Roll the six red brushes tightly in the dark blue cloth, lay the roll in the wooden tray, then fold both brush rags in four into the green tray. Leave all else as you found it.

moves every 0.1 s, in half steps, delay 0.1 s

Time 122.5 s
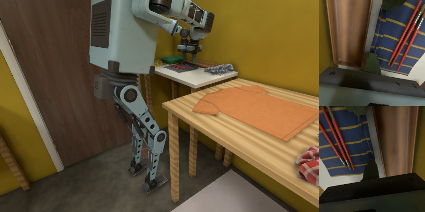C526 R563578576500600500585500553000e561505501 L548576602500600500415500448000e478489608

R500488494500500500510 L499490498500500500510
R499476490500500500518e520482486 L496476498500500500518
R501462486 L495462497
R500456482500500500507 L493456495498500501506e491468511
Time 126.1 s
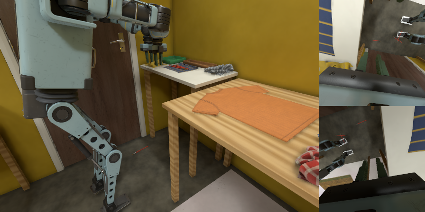C526 R496566529500600500585500553024e501498453 L478565559500600500415500447024e407481568

hold
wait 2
B500495500
B500487500
B500479500
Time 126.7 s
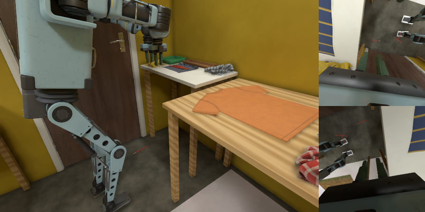C526 R496566529500600500585500553024e501498453 L479565558500600500415500447024e408481567

B500474500
B500473500
B500478500
B500485500
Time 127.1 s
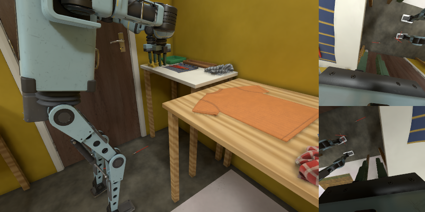C526 R503566520500600500585500553024e508498445 L486564550500600500415500447024e414481559

hold
hold
hold
B500499500
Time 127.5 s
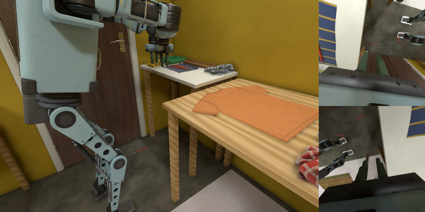C526 R505566517500600500585500553024e510498442 L488565547500600500415500447024e417481556

hold
hold
hold
hold
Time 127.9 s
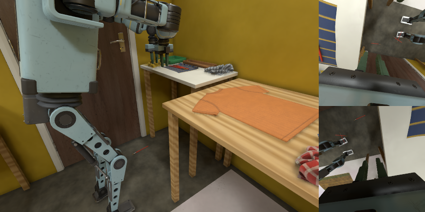C526 R506566517500600500585500553024e510498441 L488564547500600500415500447024e417481556

Le494518502
Le487538506
Le487546506
Le487548503
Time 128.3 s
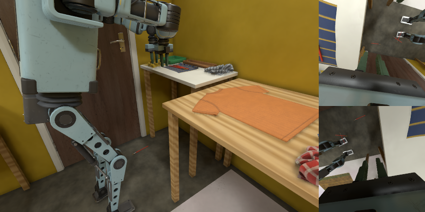C526 R505566517500600500585500553024e510498441 L488564547500600500415500447024e415488557

L500500500e489546499
Le489548496
Le491550495
Le492548491
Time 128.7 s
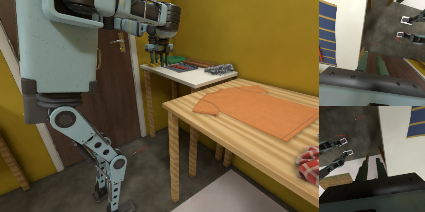C526 R505566517500600500585500553024e510498441 L488564547500600500415500447024e413496556

Le494546490
Le496544485
Le497548481
Le499544480
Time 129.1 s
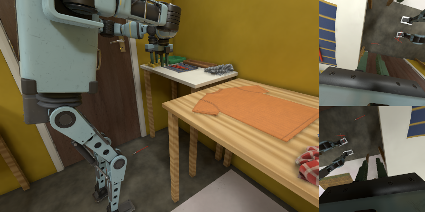C526 R505567517500600500585500553024e510499441 L488565547500600500415500447024e411506554

L502502499e501544476
Le502542475
Le502540472
Le504540471
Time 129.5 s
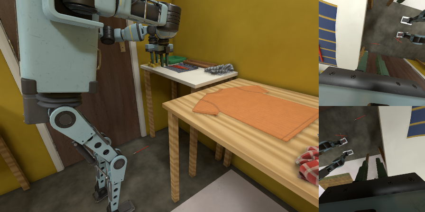C526 R505566517500600500585500553024e510498441 L488564547500600500415500447024e411516549

Le504536468
L500500500e507536465
Le505526472
hold
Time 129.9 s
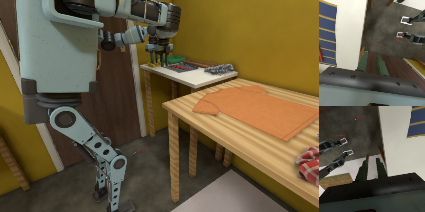C526 R505566517500600500585500553024e510498441 L488564547500600500415500447024e412524542

hold
hold
hold
hold
Re496518498
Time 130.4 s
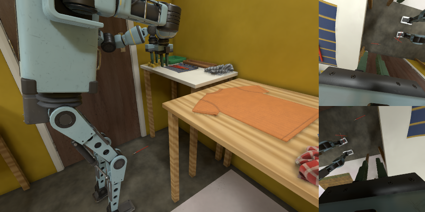C526 R505566517500600500585500553024e510498441 L488565547500600500415500447024e413525540

Re491536495
R500500500e488544495
Re483544496
Re480544498
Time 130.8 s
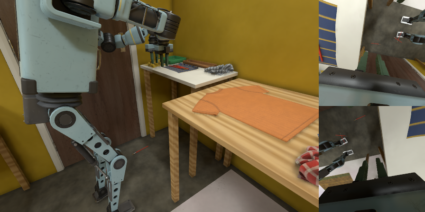C526 R505566517500600500585500553024e509505441 L488565547500600500415500447024e413525541

R501498502e479542500
Re477540501
Re474538501
Re471536503
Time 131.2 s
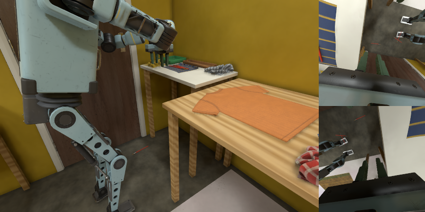C526 R505566517500600500585500553024e504514441 L488565547500600500415500447024e413526541

R500502500e467536504
Re467532504
Re471526506
hold
